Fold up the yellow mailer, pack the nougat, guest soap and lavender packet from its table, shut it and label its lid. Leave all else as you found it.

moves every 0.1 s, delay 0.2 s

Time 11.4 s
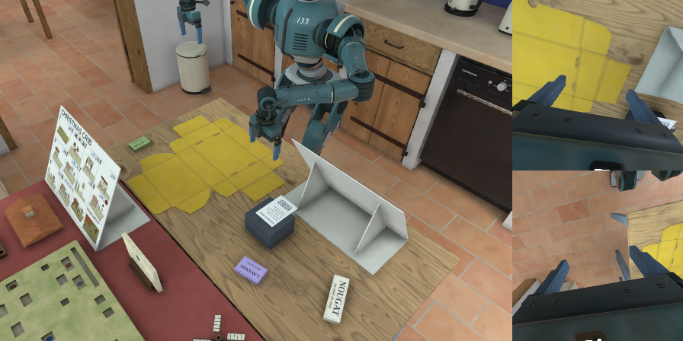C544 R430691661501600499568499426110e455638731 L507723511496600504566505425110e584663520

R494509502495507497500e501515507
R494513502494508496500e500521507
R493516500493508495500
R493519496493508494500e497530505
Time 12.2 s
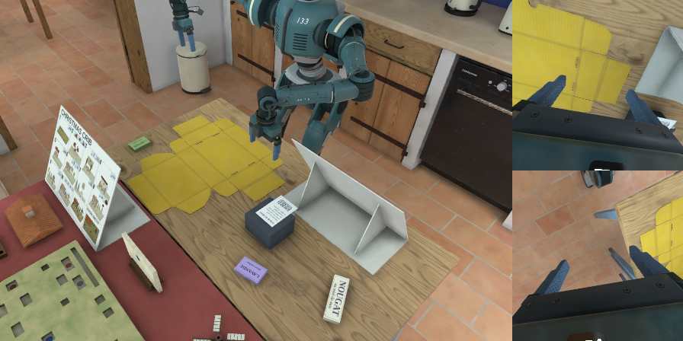C544 R425705658515597480547475415110e453660735 L507723511496600504566505425110e584663520

R502526466494503492500e485531480
R505524460495500493500e483529474
R508522457497499494500e482527468
R510520454499497495500e481521463
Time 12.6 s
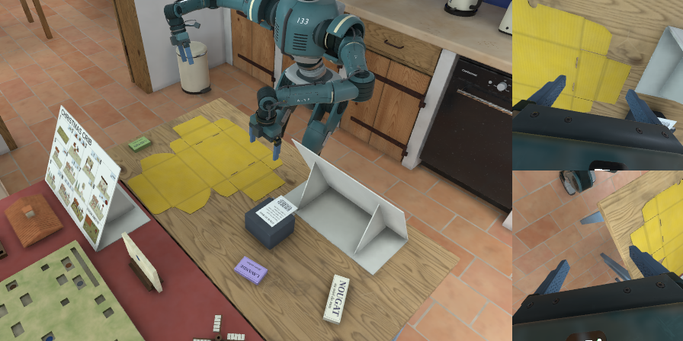C544 R426716644525592471540463416110e447674726 L507723511496600504566505425110e584663520

R512516451500495497500e480512459
R513512451502494500500e481506457
R514509453503494502500e483502456
R513506456504494504500e485495456
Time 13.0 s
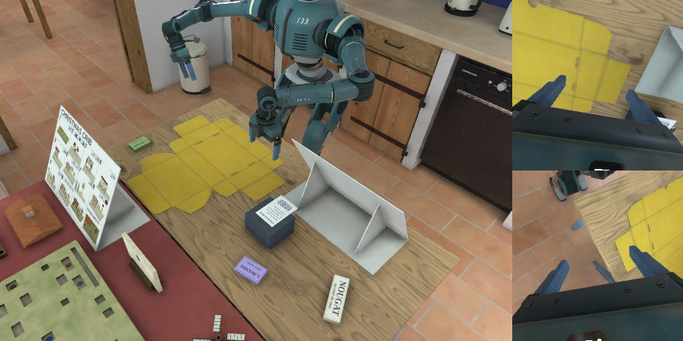C544 R431723624531591474544462419110e439681709 L507723511496600503566505425110e584663520

R511503460504494506500e487489457
R509501464505493507500e490486460
R506500469505494509500e492482462
R503498474505495510500e495481467
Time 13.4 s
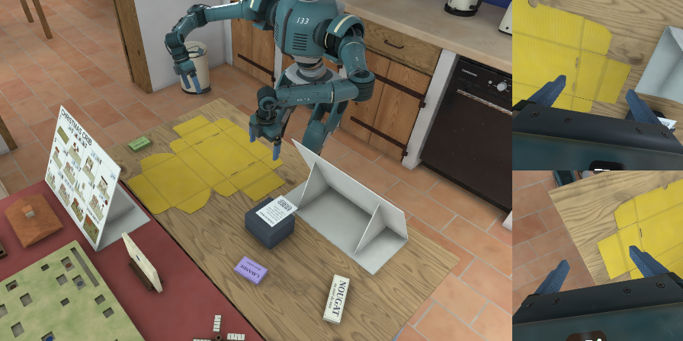C544 R436725606526595484555471421110e433677689 L507723511496600504566505425110e584663520

R501496479505496510500e497481471
R500496482504497509500e499481474
R498496486504497508500e500482479 Le500504499
R497496489503498507500e500483484
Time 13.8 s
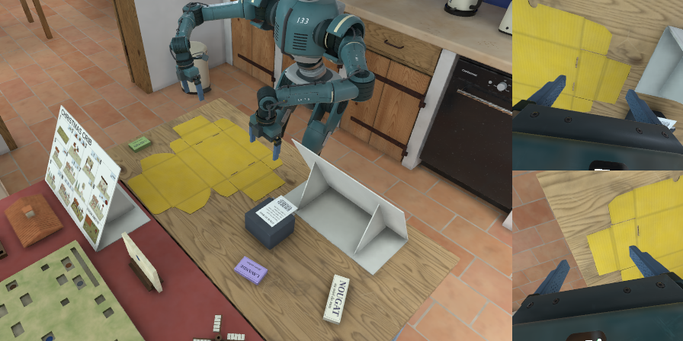C544 R437724596513599492563486423110e432669676 L507723511496600504566505425110e584663520

R498497493502499506500e501491487
R498497495501499504500e500493492
R499499498
hold
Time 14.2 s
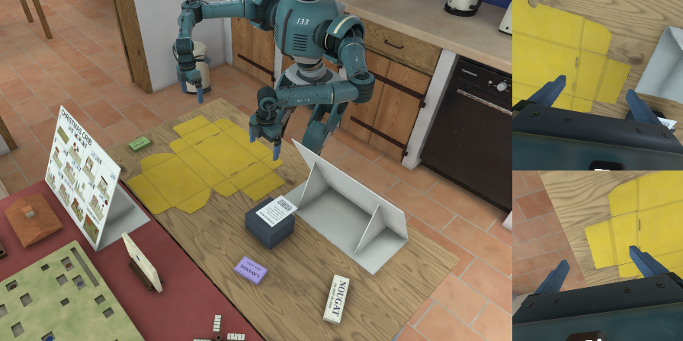C544 R436723593504600496565494425110e432664670 L507722511496600503566505425110e584664520

R500499500500500500500
hold
hold
hold
R504517499 L506515495
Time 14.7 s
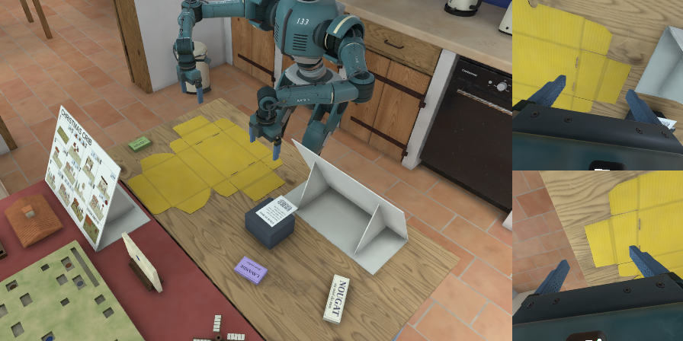C544 R436722593504600496566494425110e432663670 L507723511496600504566505425110e584664520

R509535498500501500500 L511532489501501500500
R512547498 L515543485e506512500
R512548498500501501500 L515544484500501500500e507513501
R510541498500501501500 L512537487e504512501
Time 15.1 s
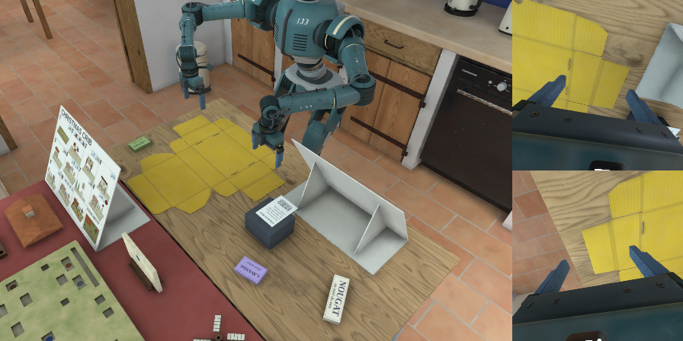C544 R439735592504600496565495424110e432669669 L511734507497600505565506424110e586668520

R507531499500501500500 L509530492e502511501
R503522499 L504521497
R500517500 L501516499
R500509500 L499509500
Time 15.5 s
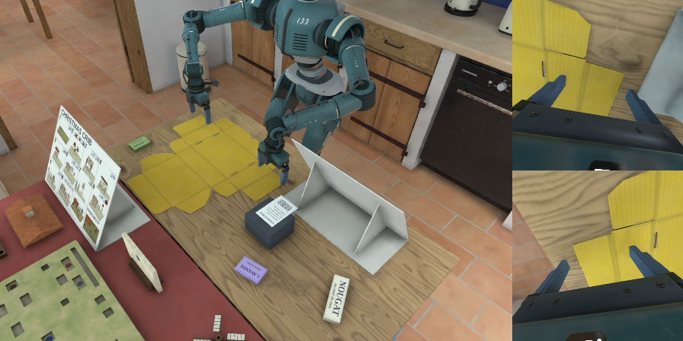C544 R442750592503600496564495423110e434676666 L515748503497600505564506424110e587673520

R500503500
R500500500
hold
hold
R500501500 L500501500
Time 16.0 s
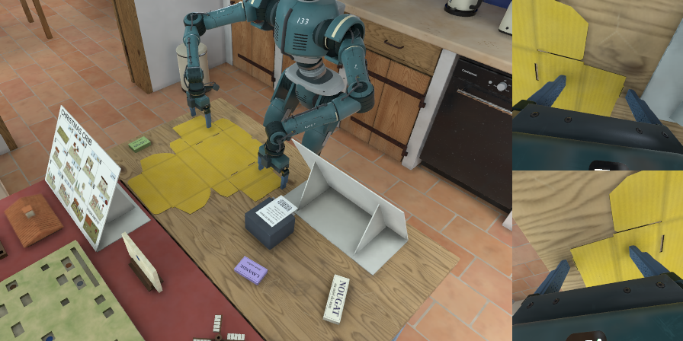C544 R442752592503600496564495423110e434677666 L514750503497600504564506424110e586674520

R500502500 L500502500
R500503500 L500503500
R500503500 L500503500
L500503500
R500503500 L500503500
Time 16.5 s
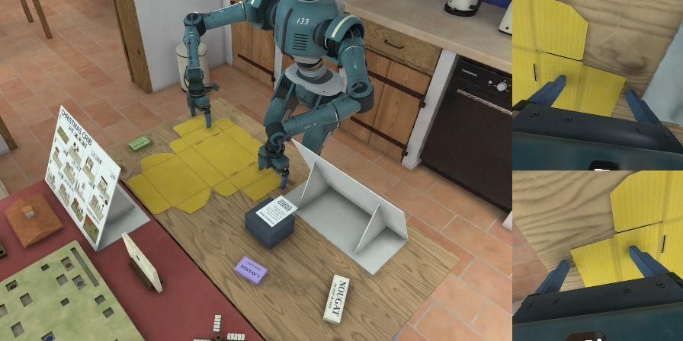C544 R442753592503600496564495423110e434677666 L514751504496600504564506424110e586674520

L500503500
L499503500
hold
hold
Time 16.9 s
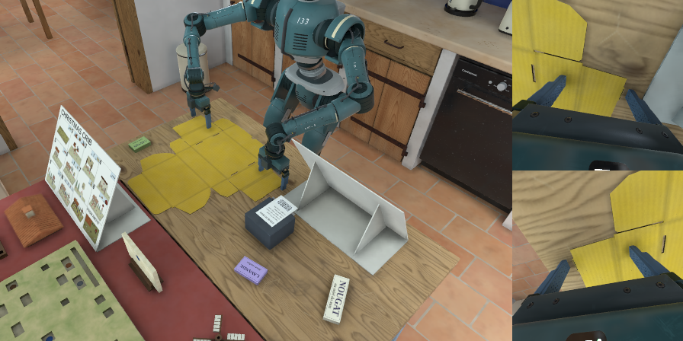C544 R442753592503600497564496423110e434677665 L515752503497600504565505424110e586675521

R503502496 L498502503
R506502493 L495501506
R508501489 L493501509
R507500490 L494500509
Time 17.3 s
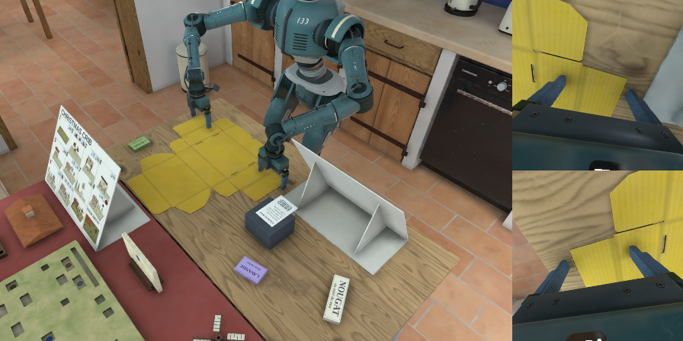C544 R443753591502600497564496423110e434677665 L514752504497600504565505424110e586675521

R505498493 L496498506
R506495494 L495495506
R506492494 L494491506
R506490494 L494489508
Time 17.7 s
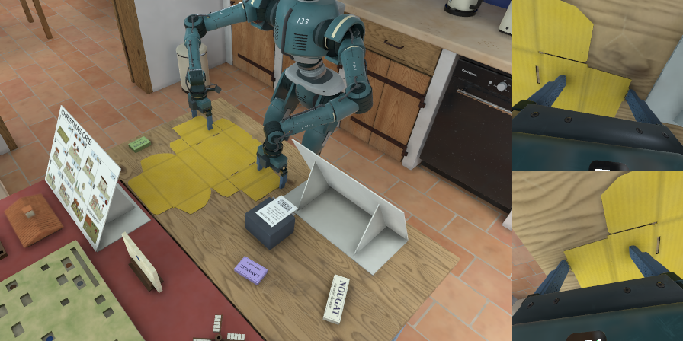C544 R444752589502600498564497423110e435677662 L513751505498600503565504424110e585675520

R508487495 L495486513
R511486498 L497485520
R515486503498499498500 L500486528
R518487508 L502489533503500502500
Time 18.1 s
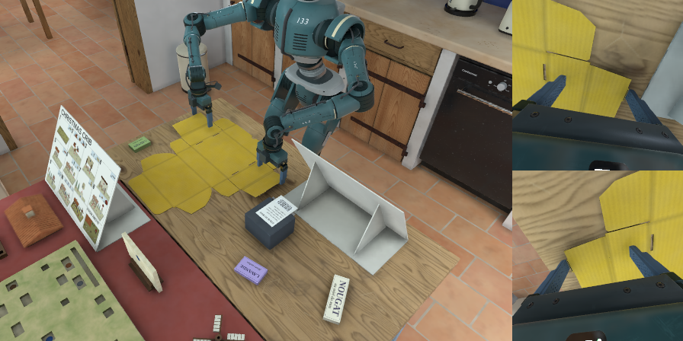C544 R445747590501600498564498423110e434675663 L514746508498600502565503424110e587672520

R520489511497499498500 L503492536
R521492512 L504494537
R521494512498499497500e497495513 L504495537504500502500e508497501
R521495513 L504496537e508495500
